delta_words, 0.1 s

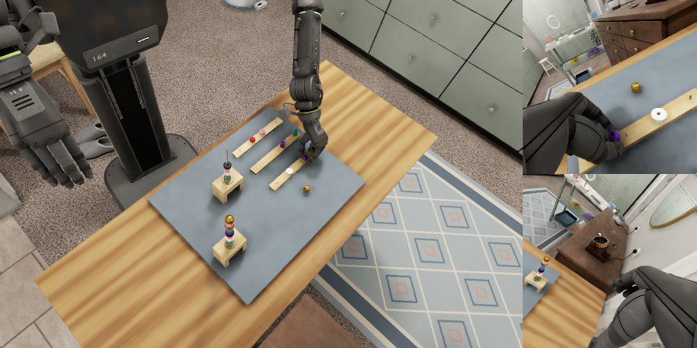R -247 444 282, 0 100 0, 61 0 -79, 81, tips 13 -10 103, 18 89 104, 3 90 105, -11 90 102, -24 88 86. L 192 861 556, -22 95 -22, -72 0 70, 5, tips 13 -27 105, 13 -53 106, 5 -37 56, -8 -34 51, -18 -33 46. Base. Camera 892, 6 87 50, 100 -7 0

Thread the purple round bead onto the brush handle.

R right 0 L up 4 close 5t501495499i501506499m500500500r500499500l500499500
